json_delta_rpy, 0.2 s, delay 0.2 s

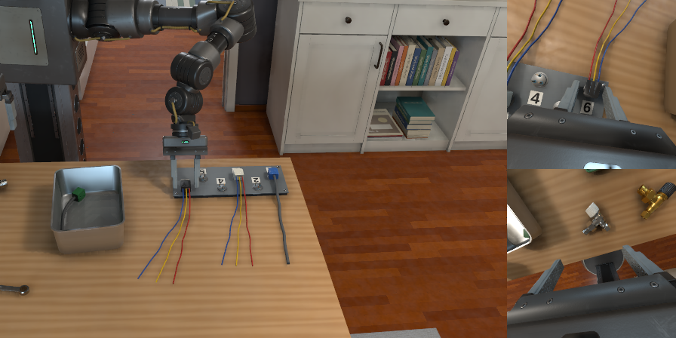R 455 38 182, 0 0 -100, 0 -100 0, 110. L 474 504 32, 50 4 -87, 8 -100 0, 44. Camera 1601 541 913, -80 9 -59, 6 100 8

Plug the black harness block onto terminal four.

{"left": {"position": {"x": -0.3, "y": -0.2, "z": 0.6}, "grip": 0.00}}
